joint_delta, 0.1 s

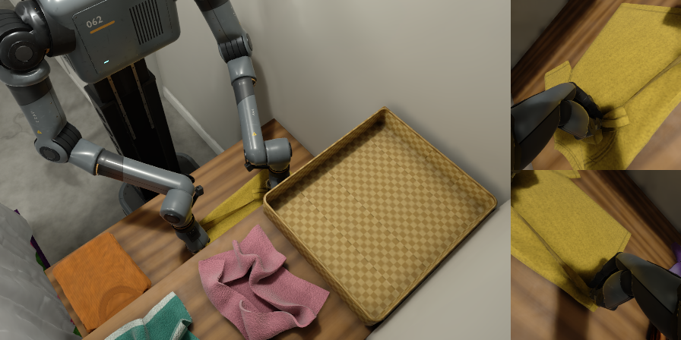R joints 4 12 -38 83 6 -68 34, 434 -105 811, -42 -4 -91, 91 8 -42, 0, tips 16 43 121, 24 57 124, 6 57 124, -13 56 121. L joints 8 19 -32 80 18 -66 19, 467 180 813, -42 7 -91, -89 18 42, 0, tips 16 -44 121, 24 -56 124, 6 -58 124, -13 -55 121. Torso joints 861. Base. Camera 875 -259 2010, -37 33 -87, 64 77 2

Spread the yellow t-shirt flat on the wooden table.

R500500501502501498500515t501487503i500506500m500506500r499507500 L502500500498501500499513t501514503i500494500m500496500r499493500
